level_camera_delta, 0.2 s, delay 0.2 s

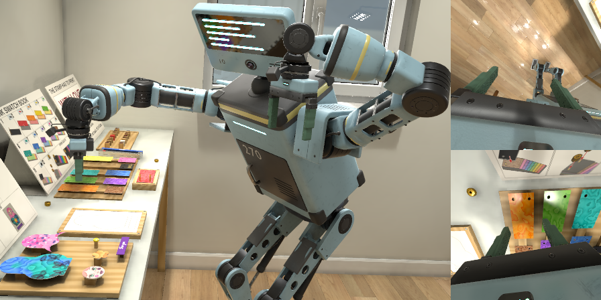R -433 513 1392, 1 100 -1, -24 1 97, 67. L 166 244 1053, 0 100 0, -57 0 82, 110. Base. Camera 1378, 2 28 96, 100 -7 0

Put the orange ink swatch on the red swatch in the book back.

R481520490501522501500 L500500500
